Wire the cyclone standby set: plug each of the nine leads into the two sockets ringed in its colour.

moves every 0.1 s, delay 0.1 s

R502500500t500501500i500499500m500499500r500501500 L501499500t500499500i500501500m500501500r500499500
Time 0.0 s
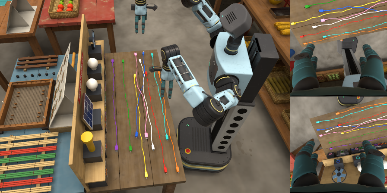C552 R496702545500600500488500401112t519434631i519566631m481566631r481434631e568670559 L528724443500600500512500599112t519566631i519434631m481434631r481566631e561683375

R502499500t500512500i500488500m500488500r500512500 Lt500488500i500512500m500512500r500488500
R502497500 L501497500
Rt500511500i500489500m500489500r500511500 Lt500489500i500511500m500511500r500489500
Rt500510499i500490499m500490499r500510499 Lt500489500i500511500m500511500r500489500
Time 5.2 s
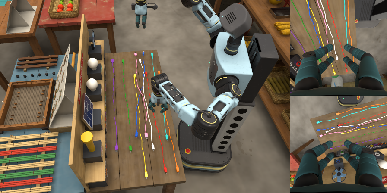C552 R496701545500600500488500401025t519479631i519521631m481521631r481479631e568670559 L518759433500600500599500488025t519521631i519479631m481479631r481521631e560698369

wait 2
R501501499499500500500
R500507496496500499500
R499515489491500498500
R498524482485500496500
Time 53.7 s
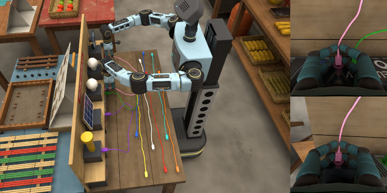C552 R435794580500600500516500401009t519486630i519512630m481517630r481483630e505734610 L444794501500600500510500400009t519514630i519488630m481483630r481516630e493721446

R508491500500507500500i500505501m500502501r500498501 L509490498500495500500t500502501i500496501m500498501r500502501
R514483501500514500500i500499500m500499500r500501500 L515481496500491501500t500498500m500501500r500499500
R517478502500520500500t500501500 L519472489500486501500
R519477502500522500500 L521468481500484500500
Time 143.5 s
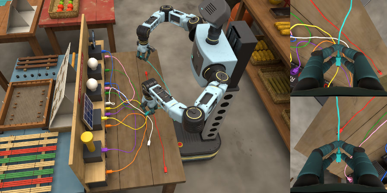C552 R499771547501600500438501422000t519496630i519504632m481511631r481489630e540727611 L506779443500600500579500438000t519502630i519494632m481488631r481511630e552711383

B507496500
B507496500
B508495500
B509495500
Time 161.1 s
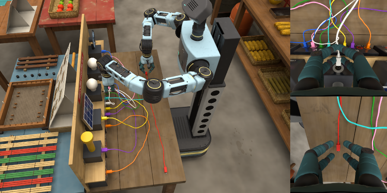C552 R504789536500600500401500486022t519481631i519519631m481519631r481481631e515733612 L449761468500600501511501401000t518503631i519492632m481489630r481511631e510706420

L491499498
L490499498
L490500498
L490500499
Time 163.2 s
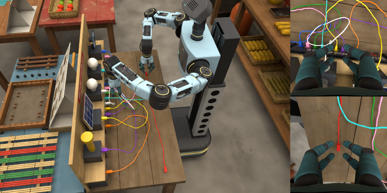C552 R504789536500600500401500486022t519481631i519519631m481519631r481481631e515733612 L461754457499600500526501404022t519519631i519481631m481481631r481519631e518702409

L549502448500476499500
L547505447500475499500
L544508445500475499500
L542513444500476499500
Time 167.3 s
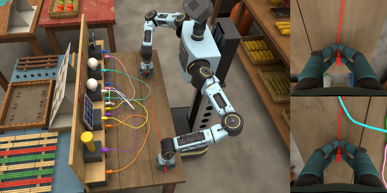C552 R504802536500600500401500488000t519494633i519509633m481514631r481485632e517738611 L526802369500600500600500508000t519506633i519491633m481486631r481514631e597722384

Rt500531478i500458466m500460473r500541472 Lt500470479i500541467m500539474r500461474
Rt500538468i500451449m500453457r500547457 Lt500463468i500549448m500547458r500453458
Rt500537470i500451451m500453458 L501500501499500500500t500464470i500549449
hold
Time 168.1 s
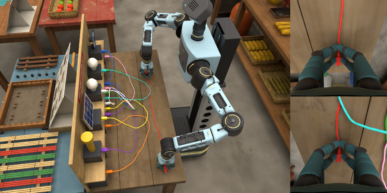C552 R504801536500600500401500485000t519496632i519508632m481512631r481489630e516738611 L526800370500600500600500506000t519503631i519493633m481488630r481511630e597722384

R504468485500480500500 L493461523500519500500
R505468479500479500500 L490461531500520500500
R505470476500479500500 L488463537500522500500
R505473473500479500500e477491472 L487467541500522500500e492501497
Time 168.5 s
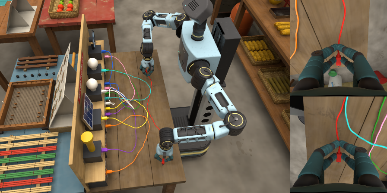C552 R506790530500600500407500463000t519496632i519508632m481512631r481489630e512735608 L523788377499600500599501484000t519503631i519493633m481488630r481511630e599721384

R505476471500479500500 L487471544500522500500
R503478469500479500500 L487475547500522500500
R502480468500479500500 L488480549500522499500
R500482467500479500500 L489485549501521499500
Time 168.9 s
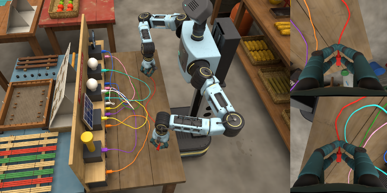C552 R506782520500600500419500441000t519497631i519506632m481512631r481489630e504733598 L519778392499600499591500459000t519503631i519493633m481488630r481511630e596721383

R498485467499480500500 L490490547501519500500
R496489470499482500500 L492495540501516500500t500467472
R495494474499485500500 L494498533501513500500
R496497483500490500500 L497499521501508500500
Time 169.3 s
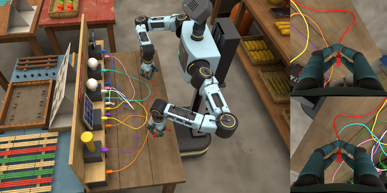C552 R505777509500600500435500424000t519497631i519506632m481512631r481489630e498731585 L515775407500600499580500440000t519501630i519493633m481488630r481511630e588719381

hold
hold
R501499501499500501500
hold
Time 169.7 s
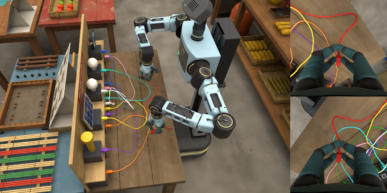C552 R504776505500600501440501420000t519497631i519506632m481512631r481489630e497730581 L515775411500600500577500436000t519501630i519493633m481488630r481511630e585718380

hold
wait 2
R501500502
hold
R500500502
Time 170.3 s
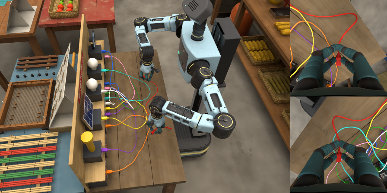C552 R504776505500600500440500420000t519497631i519506632m481512631r481489630e497730581 L515775411500600500577500436000t519501630i519493633m481488630r481511630e585718380

hold
hold
R501500501
hold
B501503500
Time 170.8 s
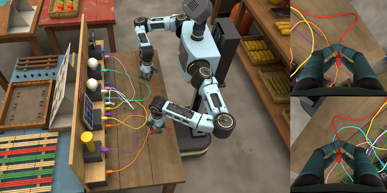C552 R504776506500600500440500420000t519497631i519506632m481512631r481489630e497730581 L515775411500600500577500436000t519501630i519493633m481488630r481511630e585718380

B504511500
B510525500
B515539501
B519549501
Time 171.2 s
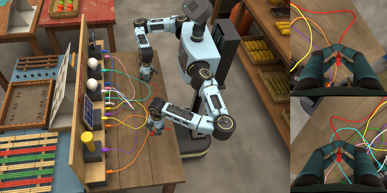C552 R502776501499600499440499420000t519497631i519506632m481512631r481489630e496730577 L513774405500600500577500436000t519501630i519493633m481488630r481511630e584718376

B521554501
B521556500
B520553500
L501498503 B517545500
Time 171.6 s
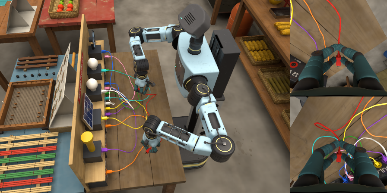C552 R496777476500600500440500420000t519497631i519507632m481512631r481489630e489730555 L506775381500600500577500436000t519501630i519493633m481489630r481511630e578718354

B513534501
B508521501
hold
hold
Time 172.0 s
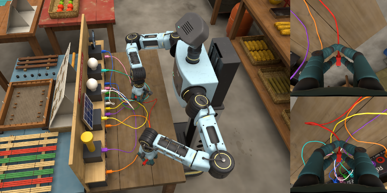C552 R492777462500600500440500420000t519497631i519507632m481512631r481489630e485730540 L503775367500600501577500437000t519501630i519493633m481489630r481511630e573718338

hold
hold
hold
hold
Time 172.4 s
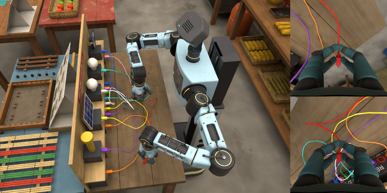C552 R492776464500600500440500420000t519497631i519507632m481512631r481489630e485730539 L503775369500600500577500437000t519501630i519493633m481489630r481511630e573718338

hold
hold
hold
hold
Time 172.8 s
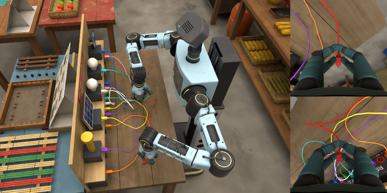C552 R492776463500600500440500420000t519497631i519507632m481512631r481489630e485730539 L503775368500600500577500437000t519501630i519493633m481489630r481511630e573718338

hold
hold
hold
R494505494500494500500 L495502511500505500500
R487510487500488500500 L489506521500510500500
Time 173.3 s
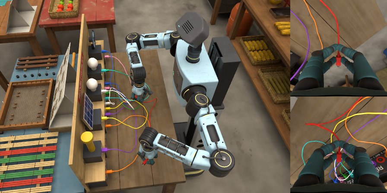C552 R492777463500600500440500420000t519497631i519507632m481512631r481489630e485730539 L503775368500600500577500437000t519501630i519493633m481489630r481511630e573718338

R480514480500482500500 L482510533500515500500
R478516478500480500500 L478513539500518500500
R477516477499480501500 L475514543500520500500
R477516477499479501500 L474515543500522500500
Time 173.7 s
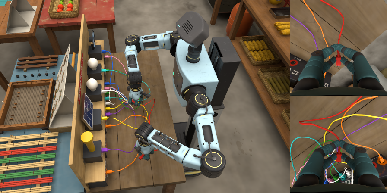C552 R486781458500600500455501411000t519497631i519507632m481512631r481489630e484731534 L498778377500600500567500426000t519501630i519493633m481489630r481511630e562716337

R476516478499479501500 L470517540500522501500
R475516478499479501500 L466520535500522501500
R474516479500479501500 L461522529501522501500e444500516
R474515479500479501500 L459522524501522501500e449499519
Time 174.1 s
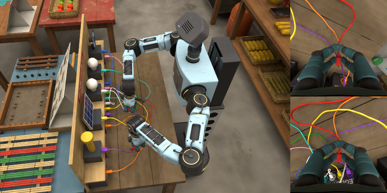C552 R478787450500600500478500402000t519497631i519507632m481512631r481489630e483732526 L488784391501600499546499411000t519501630i519493633m481489630r481511630e542716339

R473514481499479500500 L458520519501521501500e454501520
R472513483499480500500 L460517514500519501500
R474511488499482501500 L466513509500515501500
R477508491499485501500 L472509505500512501500
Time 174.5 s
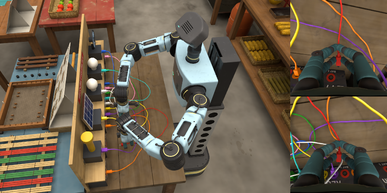C552 R468792443501600500502500400000t519497631i519506632m481512631r481489630e484733518 L474792398501600500523500403000t519501630i519493633m481489630r481511630e526716347

R486504496 L483505502
R493501498500495501500 L492502501500504501500
R499499500t499535471
hold
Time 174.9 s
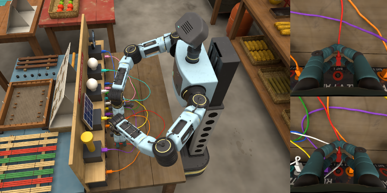C552 R462794441501600500516500401000t519497631i519506632m481512631r481489630e484733514 L466794399501600500512500401000t519501630i519493633m481489630r481511630e520717350

hold
R501500501
hold
R502500501499501500500
R510498502499506499500
